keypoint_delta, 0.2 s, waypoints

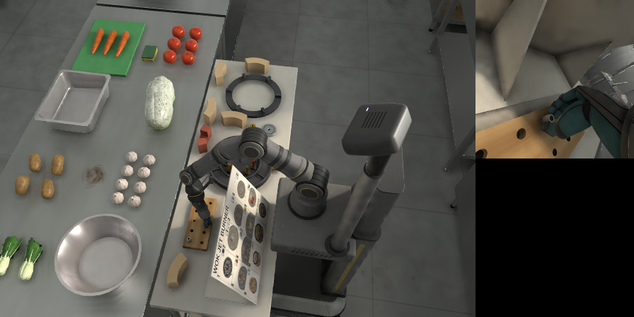R -146 1516 721, 0 100 0, 36 0 -93, 17, tips 13 25 105, 18 54 105, 3 54 105. Base. Camera 1560, -1 83 56, 100 1 0

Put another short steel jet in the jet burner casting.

R501502500502499493496500508t500504500i500494500m500495500 B500500500
